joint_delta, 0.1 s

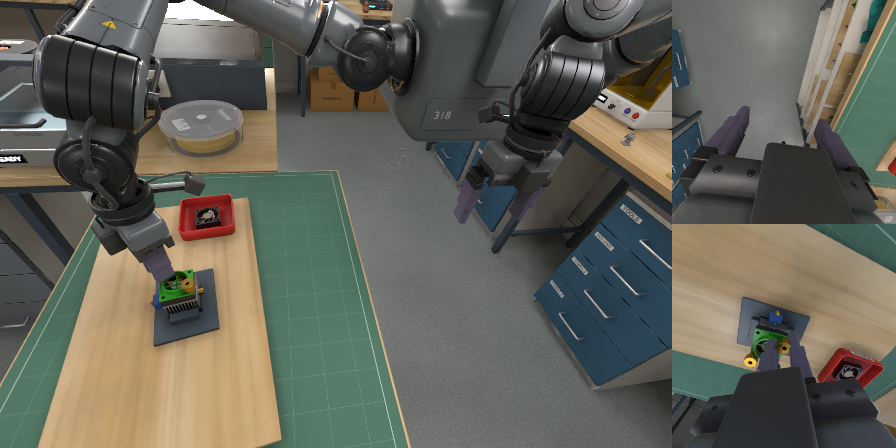R joints 11 114 -26 104 -70 20 151, 321 -603 99, 0 0 -100, -77 -63 0, 19. L joints 134 2 -105 115 -58 34 -152, 315 -58 181, 0 0 -100, 0 -100 0, 94. Torso joints 629. Base. Camera 665 -399 520, -70 15 -70, 15 99 7

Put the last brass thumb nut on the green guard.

R501499498499502499499515 B500500500
